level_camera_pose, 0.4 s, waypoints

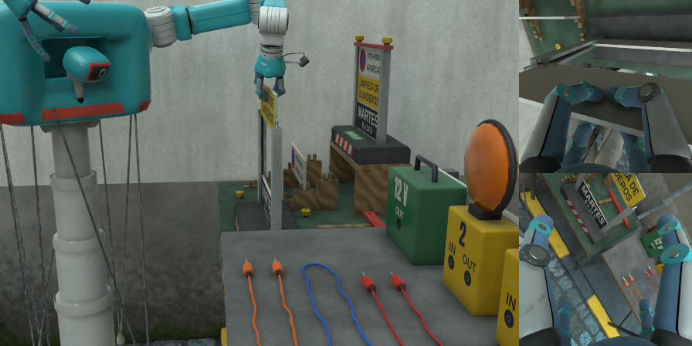R -405 4 1217, 69 61 39, 48 3 -88, 126, tips 0 -73 123, 72 0 123, 0 72 123, -72 0 123. L 23 187 1525, -5 93 37, 75 28 -59, 9, tips 0 13 120, 12 0 119, 0 -10 119, -9 0 119. Base. Camera 1300, 0 25 97, 100 0 0
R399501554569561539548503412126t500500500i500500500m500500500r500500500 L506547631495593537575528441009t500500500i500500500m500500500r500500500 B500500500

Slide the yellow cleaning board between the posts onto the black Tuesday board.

L506580631495593536575527440000t500493497i481497487m503515489r513497491
